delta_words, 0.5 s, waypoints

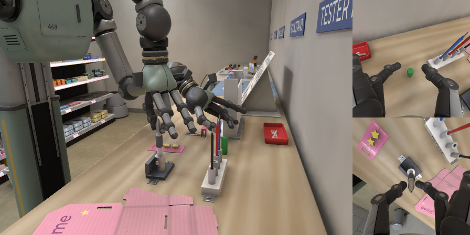R -48 188 595, 0 100 -1, 58 -1 -81, 17, tips 0 -19 145, 23 103 129, 0 16 146, -23 99 132. L 128 231 702, 57 60 -56, -70 0 -71, 45, tips 0 32 145, 23 -103 129, 0 -31 147, -23 -100 132. Camera 1134, -1 27 96, 100 3 0

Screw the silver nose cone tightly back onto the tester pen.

R up 2 away 1 cw 9 close 17t500514495i500494505m500480493r500497503 L right 0 open 1t500499500i500500501m500499500r500497497
